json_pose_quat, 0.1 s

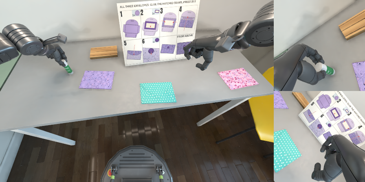R 479 -221 171, 0 0 -100, 86 50 0, 20, tips 16 22 106, 17 70 107, 6 44 69, -10 41 61, -21 40 55. L 580 377 82, 1 0 -100, -95 -31 -1, 16, tips 16 -30 124, 24 -60 125, 6 -62 125, -11 -43 56, -22 -42 51. Base. Head 0 49. Camera 148 0 493, 53 0 -85, 0 -100 0
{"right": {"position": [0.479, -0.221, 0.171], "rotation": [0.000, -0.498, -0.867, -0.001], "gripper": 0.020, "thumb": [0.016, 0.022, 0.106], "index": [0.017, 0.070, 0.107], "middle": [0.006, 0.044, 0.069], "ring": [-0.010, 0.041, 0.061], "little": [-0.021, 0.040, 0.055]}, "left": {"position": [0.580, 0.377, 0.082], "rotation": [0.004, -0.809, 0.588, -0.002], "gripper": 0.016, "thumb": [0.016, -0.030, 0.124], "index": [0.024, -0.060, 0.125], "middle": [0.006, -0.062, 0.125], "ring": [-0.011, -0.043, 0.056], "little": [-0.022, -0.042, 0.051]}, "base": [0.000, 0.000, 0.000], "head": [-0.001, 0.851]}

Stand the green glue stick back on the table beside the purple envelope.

{"right": {"gripper": 0.021, "thumb": [0.017, 0.022, 0.107], "index": [0.017, 0.072, 0.108], "middle": [0.006, 0.044, 0.074], "ring": [-0.010, 0.040, 0.066], "little": [-0.021, 0.039, 0.060]}, "left": {"gripper": 0.003, "thumb": [0.016, -0.033, 0.124], "index": [0.024, -0.058, 0.125], "middle": [0.006, -0.061, 0.125], "ring": [-0.011, -0.043, 0.055], "little": [-0.021, -0.042, 0.051]}}
